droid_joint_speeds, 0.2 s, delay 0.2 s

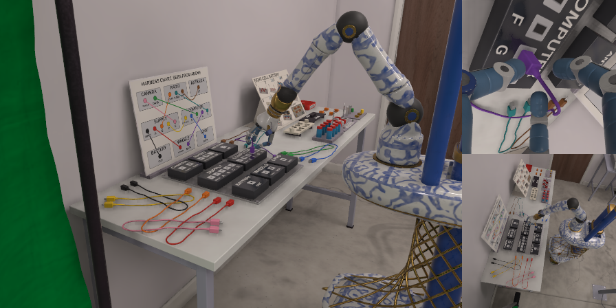R joints -33 32 -30 117 73 11 -59, 591 68 888, 52 2 -86, 86 2 52, 30, tips 0 -23 146, 20 11 146, -21 12 147. Torso joints 509. Base. Camera -103 1365 1375, 49 -80 -34, -85 -53 0

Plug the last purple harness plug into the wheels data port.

[-0.08, 0.25, -0.54, -0.87, -0.86, 1.53, 0.93, 0.78, 0.000, 0.000, 0.000, 0.000, 0.000, 0.000, 0.000, 0.000, 0.000, 0.000, 0.000, 0.000, 0.00]
